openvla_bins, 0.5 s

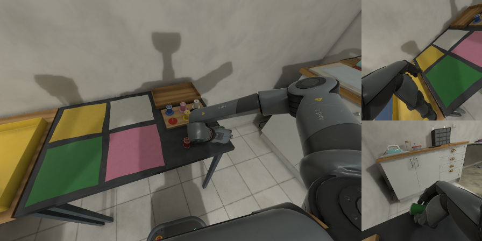R 214 55 687, 24 -2 97, 94 25 -23, 25, tips 17 24 123, 25 65 124, 6 66 124, -13 42 57. L -550 140 309, 0 67 74, 21 73 -65, 96, tips 17 13 122, 29 -106 123, 6 -107 125, -18 -107 121. Base. Head -12 48. Camera 554, 0 -67 -74

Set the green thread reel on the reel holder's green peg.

125 120 119 128 128 128 25 128 128 128 128 128 128 128 128 128 128 128 128 128 128 128 128 128 128 255 128 128 128 128 128 128 128 128 128 128 128 128 128 128 128 128 128
